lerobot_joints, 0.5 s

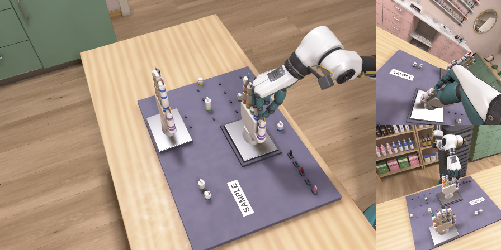R joints 26 23 92 9 -75 23, 576 -404 1035, 15 2 -99, 91 -39 14, 0, tips 14 42 123, 17 52 126, 6 45 63, -10 43 56, -22 42 51. Torso joints 451. Base. Camera 1010 107 1783, -25 -60 -76, -87 49 -9
{"j1.pos": 26.0, "j2.pos": 22.9, "j3.pos": 92.3, "j4.pos": 9.3, "j5.pos": -75.1, "j6.pos": 23.5, "grip.pos": 0, "thumb_x.pos": 14.1, "thumb_y.pos": 41.5, "thumb_z.pos": 122.7, "index_x.pos": 17.2, "index_y.pos": 51.7, "index_z.pos": 125.7, "middle_x.pos": 6.4, "middle_y.pos": 45.4, "middle_z.pos": 62.7, "ring_x.pos": -10.0, "ring_y.pos": 42.9, "ring_z.pos": 56.0, "little_x.pos": -22.0, "little_y.pos": 42.0, "little_z.pos": 50.8, "t1.pos": 450.7, "forward.pos": 0.0, "left.pos": 0.0, "turn_left.pos": 0.0}

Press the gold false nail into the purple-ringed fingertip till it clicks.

{"j1.pos": 26.2, "j2.pos": 21.0, "j3.pos": 91.5, "j4.pos": 4.2, "j5.pos": -75.7, "j6.pos": 27.6, "grip.pos": 0, "thumb_x.pos": 13.7, "thumb_y.pos": 35.7, "thumb_z.pos": 122.9, "index_x.pos": 16.2, "index_y.pos": 57.1, "index_z.pos": 126.0, "middle_x.pos": 6.4, "middle_y.pos": 45.5, "middle_z.pos": 62.7, "ring_x.pos": -10.1, "ring_y.pos": 43.1, "ring_z.pos": 55.9, "little_x.pos": -21.6, "little_y.pos": 42.0, "little_z.pos": 50.7, "t1.pos": 450.6, "forward.pos": -0.1, "left.pos": 0.1, "turn_left.pos": 0.0}
